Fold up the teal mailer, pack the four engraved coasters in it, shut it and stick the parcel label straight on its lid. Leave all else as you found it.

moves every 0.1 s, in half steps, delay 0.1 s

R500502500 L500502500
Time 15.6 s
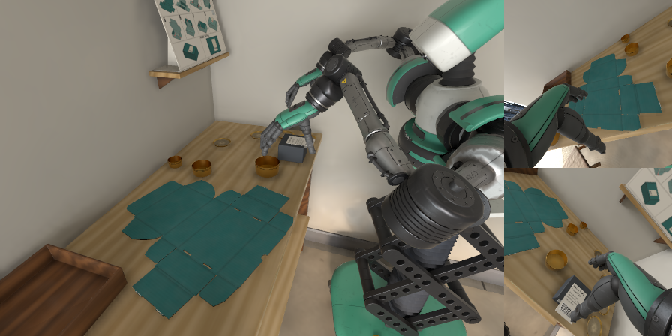C532 R548592509500600500401500515096t515488623i521606624m504606625r487607622l472604602e647546548 L522586409500600500599500485096t515512623i521394624m504394625r487393622l472396602e560566325

B501502499
B503509495
B506518489
B508526484
B511534479
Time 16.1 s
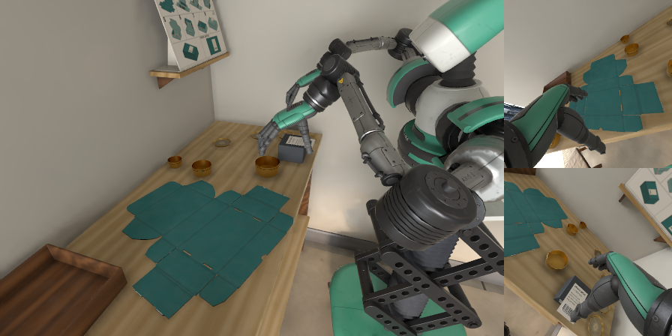C532 R547592506500600500402500518096t515488623i521606624m504606625r487607622l472604602e647546541 L518586406500600500598500482096t515512623i521394624m504394625r487393622l472396602e554566320

B514541474
B517548470
B519554467
B520558464
B522561462
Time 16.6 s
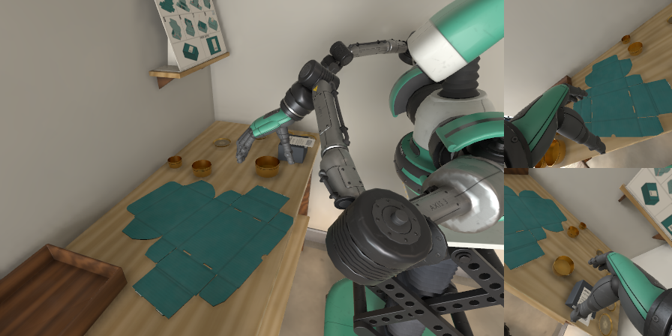C532 R544592493500600500404500528096t515488623i521606624m504606625r487607622l472604602e647546521 L505586397500600500596500472096t515512623i521394624m504394625r487393622l472396602e535566309

B523564460
B523566459
B523566460
B523564461
B522562462
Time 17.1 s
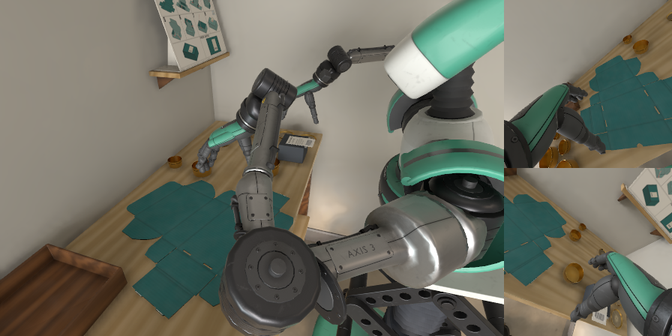C532 R536592472500600500410500543096t515488623i521606624m504606625r487607622l472604602e642546480 L482586383500600500590500457096t515512623i521394624m504394625r487393622l472396602e494566292

B520558464
B519553467
B517548470
B514542474
B511534479
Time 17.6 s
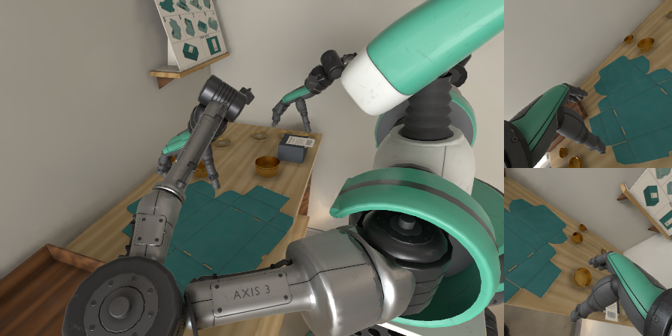C532 R528592458501600500416500554096t515488623i521606624m504606625r487607622l472604602e635546453 L464586377500600500584500446096t515512623i521394624m504394625r487393622l472396602e465566285

B508525484
B506517490
B503509495
hold
hold
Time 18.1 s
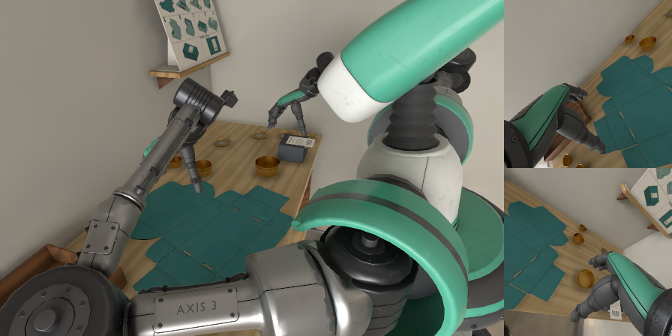C532 R526592455501600500418500557096t515488623i521606624m504606625r487607622l472604602e632546446 L458586376500600500582500443096t515512623i521394624m504394625r487393622l472396602e457566283

hold
hold
hold
hold
R499502502500498500500
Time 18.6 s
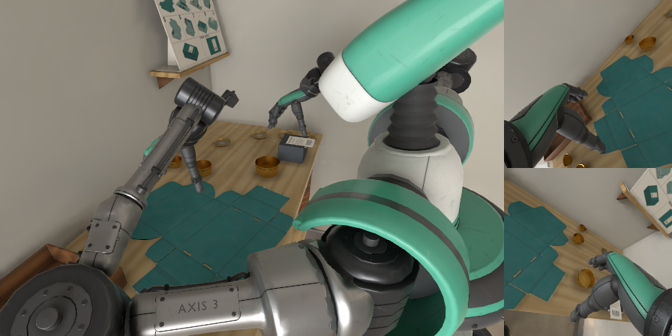C532 R526592455500600500418500557096t515488623i521606624m504606625r487607622l472604602e632546446 L459586376500600500582500443096t515512623i521394624m504394625r487393622l472396602e457566283

R496502507500492500500e498516508
R494504513498486499500e495532515
R489506519498480499500e489546522
R484510523498472499500e486554524
R482514527498466499500e478566527
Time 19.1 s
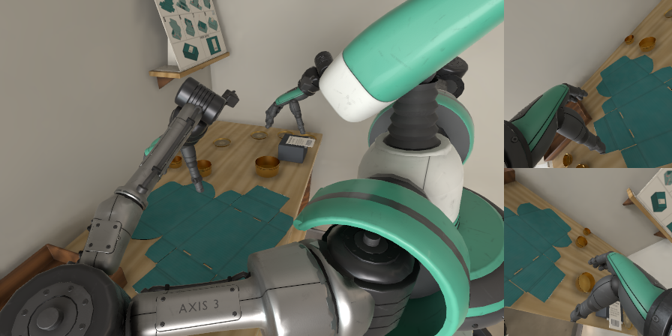C532 R523593459501600499410502543096t515488623i521606624m504606625r487607622l472604602e630555450 L459586376500600500582500443096t515512623i521394624m504394625r487393622l472396602e457566283

R480520528497460501500
R476528526496456503500
R473538524497452505500
R468548520498448508500
R464552514498446513500e449592509
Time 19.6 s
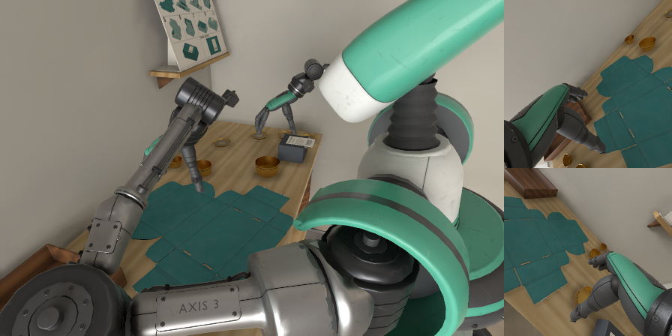C532 R516602465499600496400499501096t515488623i521606624m504606625r487607622l472604602e620578456 L459586376500600500582500443096t515512623i521394624m504394625r487393622l472396602e457566283

R462554506497448514500e445590502
R461556499498450517500e444582495
R460556491498454519500e447572490
R462550486498460519500e452560488
R468544484500466518500e460548487
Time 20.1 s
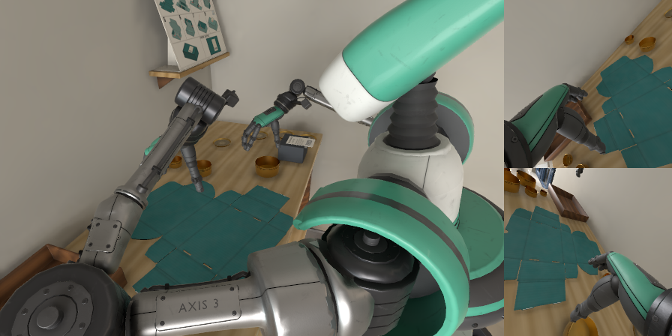C532 R506615464488599490409485461096t515488623i521606624m504606625r487607622l472604602e608597455 L459586376500600500582500443096t515512623i521394624m504394625r487393622l472396602e457566283

R474534485501474516500e468538489
R482526487499482511500
R489516490499490506500
hold
hold
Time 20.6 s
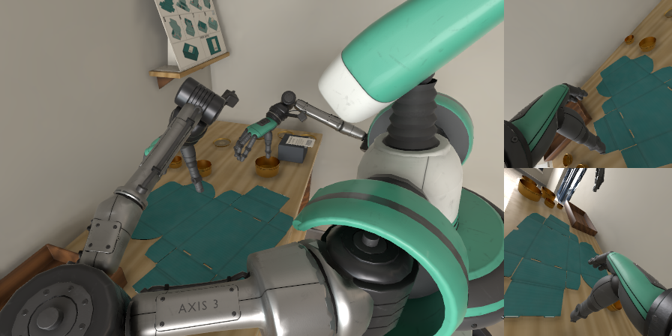C532 R500622461480597486420476445096t515488623i521606624m504606625r487607622l472604602e601606453 L459586376500600500582500443096t515512623i521394624m504394625r487393622l472396602e457566283

R500502500500500500500
R500502500
hold
Li499500500m500507500r500502500
Li497500500m500533494r500520501l501508504
Li495500500m501555473r501552487l503537506
Lm502550457r502562457l507561486
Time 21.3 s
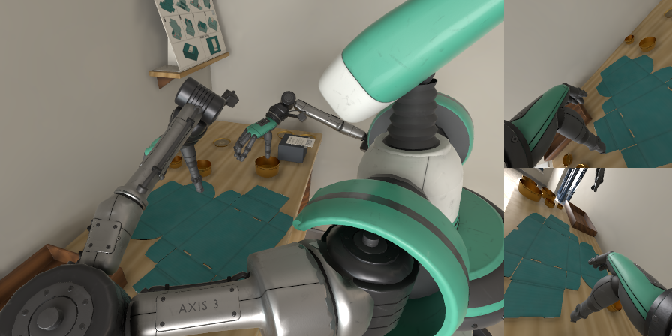C532 R500622461480597486420476445096t515488623i521606624m504606625r487607622l472604602e601606453 L459586376500600500582500443091t515512623i519394624m504417622r488407623l473401605e457566283

Li497500500m502527461r502541447l506553460
Ll505526456
Lm500502493r501501488l500503474
Lm500500495r500500498l500500492
Lm500500496r500500498l501500498
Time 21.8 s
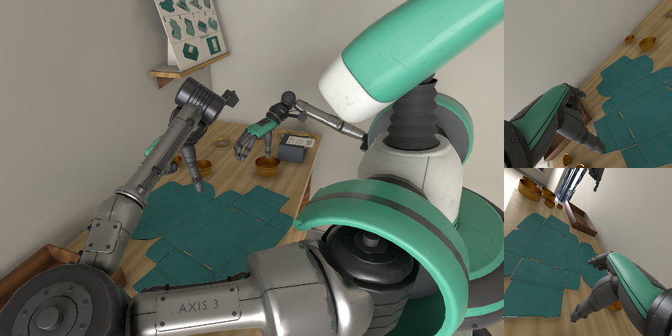C532 R500622461480597486420476445096t515488623i521606624m504606625r487607622l472604602e601606453 L459586376500600500582500443071t515512623i515395624m506457577r490460570l479461563e457566283

Ri499500500m500493500r500499500 Ll501500498
Ri497500500m500467494r500480501l501492504 Lr500500498
Ri495500500m501445473r501448487l503463506 Lr500500498l500500498
Ri495500500m502450457r502438457l507439486
Rm502473461r502459447l506447460 Ll500500499
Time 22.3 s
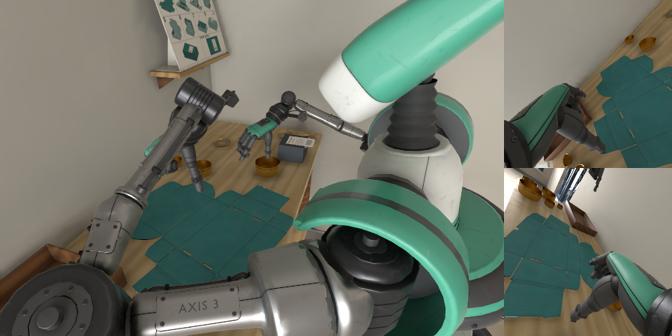C532 R500622461480597486420476445075t515488623i516605624m505551599r488553606l475564607e601606453 L459586376500600500582500443071t515512623i515395624m506457574r490460566l479461561e457566283

Rl504474456
Rm500497492r501499488l500497475
Rm500500495r500500498l500500492 Ll500500499
Rr500500498l501500498
Rl501500498
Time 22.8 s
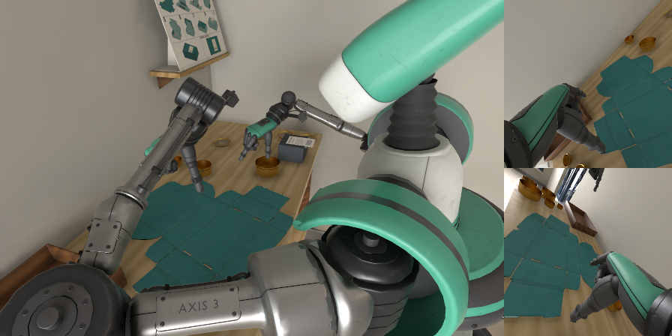C532 R500622461480597486420476445072t515488623i515605624m506544575r490540568l479538563e601606453 L459586376500600500582500443071t515512623i515395624m506457574r490460566l479461560e457566283

Rr500500498l501500498
Rr500500498l500500498
Rl500500498
hold
Ri500498501 Li500504501
R496506498500498500500t500506502i500488502 L495514502502510501500t500494501i500510501
R490514497500494500500t500511501i500483499 L485532504504524502500t500489501i500515500
R486520497500492500500t500511501i500487497 L479546503506532501500t500488501i500514495
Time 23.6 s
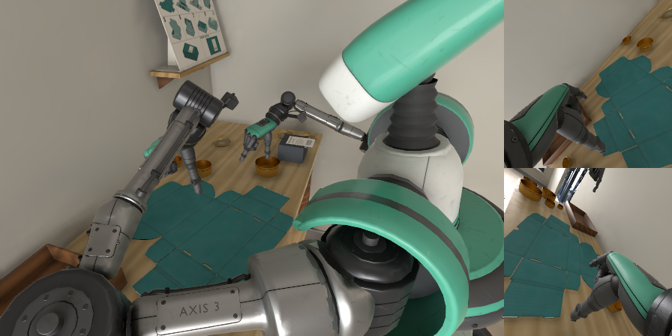C532 R500623460480597486421476444065t515491624i515597626m506544575r490540566l479539560e600606453 L458588376500600501579501439064t515509624i515403625m506457574r490460566l479461560e457567282

R486522497500494500500t500510499i500490489 L476550504506534501500t500489499i500513487
R487522496500494500500t500509495i501489484 L477550506506536501500t500490493i501512484
R486520497500494500500t500511489i501489487 L479548507506536501500t500488485i501510488
R486520497502492501500t500512483i501490493 L479548506506536501500t500489484i501510495
R486522497502492501500t500510487i500497499 L478548505507536499500t500490489i500503499
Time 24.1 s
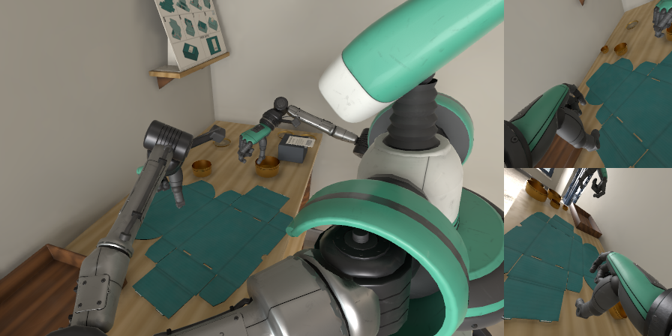C532 R495629459481597485425476438032t516512614i516575608m506544575r490540566l479539560e594608452 L451602378500600506552505415030t516487611i516426608m506457574r490460566l479461560e461575271

R486522497500494500500t501511493i501495500 L477550506507536499500t501491496i500501500
R486520497500494500500t500502500i501496499m500500499l500501499 L477550506506534501500t500494499i501506498m500500499r500499499l500499499
R486520497500494500500t501509498i502487496m500500497r500501498l500500498 L478548505508534502500t500499499i500502500m500500499r500499500l500499500
R486520497500494500500t501503499i500499500m500499500r500501500l500500499 L478548505508536502500t501498499m501500500e504510495
R487520496500494500500i499503501m500500501 L477548506506536501500m500500501r500500501l501500501
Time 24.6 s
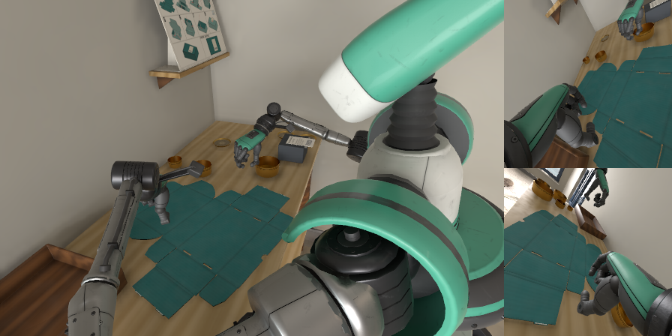C532 R492634458482597483429476434015t517524606i518564606m506544573r490540565l478539559e588610451 L445615380503599512521511403020t516479606i517430607m506457574r490459566l478460559e463580268

R486522497500492500500r500500501l500500501 L479548507506536501500t501496499i501505498m500500499r500500499l501500500
R486522497500492500500 L479548506506536501500t500490497i502512495m500500497r500500497l500500498
R484520497500494500500 L477548506506534501500t500500501i500499500m500500501r500501500l500501500
R486520497502494501500 L477548506506536501500t500502501m500500502r500500501
R487522496502494501500 L477548506506536501500i499493503
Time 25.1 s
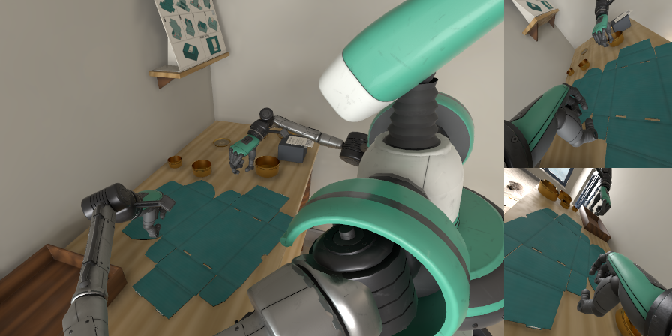C532 R488639458484597482433476429019t517523606i517570607m506544574r490540566l478539560e583611450 L440626382507599515492516402012t517473606i518434606m506457573r490460565l479461559e462585272

R486520497500494500500 L477546506508536502500
R484520497500492500500 L477548506508536502500t500501500
R486522497500492500500 L479550507505536503500
R486522497500494500500 L477548506505534503500
R486520497500494500500 L477548506505534503500
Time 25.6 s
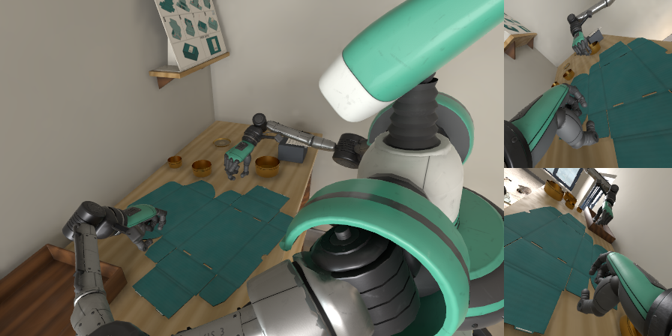C532 R484644457485597481439476425019t517523606i517570607m506544574r490540566l478539560e577611449 L434639384511598518460521411018t517476606i517430608m506457575r490460566l479461560e461593284

R487520496500494500500 L479546507506536501500
R490516497502496501500 L484534506504526500500
L493516501502512501500
R500500500500498500500 Le496492500
R501500498
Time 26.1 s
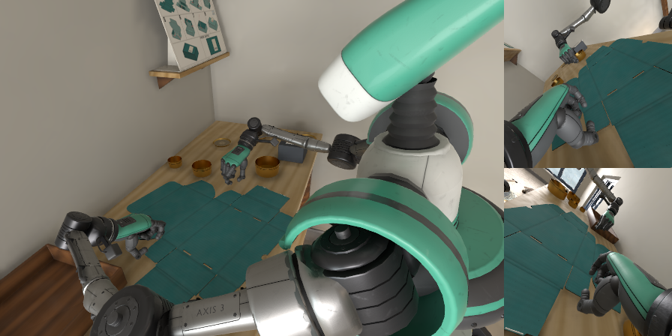C532 R482647456485597481442476422019t517523606i517570607m506544574r490540566l478539560e573611447 L430647385515597519441525423018t517476606i517430608m506457575r490460566l479461560e460596298

R501502498500500500500 L500502500
R500502500
hold
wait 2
L501504498
hold
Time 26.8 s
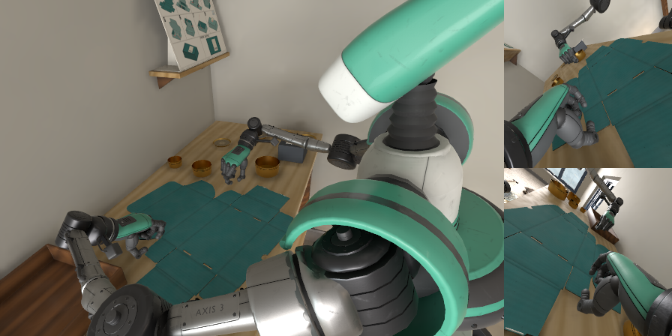C532 R482647456485597481442476422019t517523606i517570607m506544574r490540566l478539560e573611448 L430647385515597519441524423018t517476606i517430608m506457575r490460566l479461560e460596298

hold
R503508499 L498508499
R509540495 L496540489500498500500
R513570491 L495570482
R510560494 L495562487
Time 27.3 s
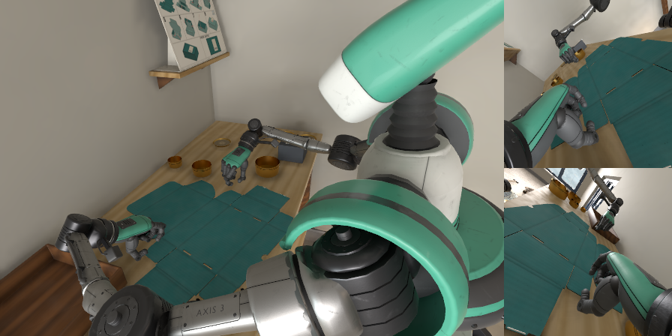C532 R482650456485597481442476422019t517523606i517570607m506544574r490540566l478539560e573612447 L429650384515597519442524423018t517476606i517430608m506457575r490460566l479461560e460597298

R504532497 L497532496
R500516500 L500520500
R498520499 L502524501
R494520495 L505524507
R488520488 L509524513501500498500t499501501
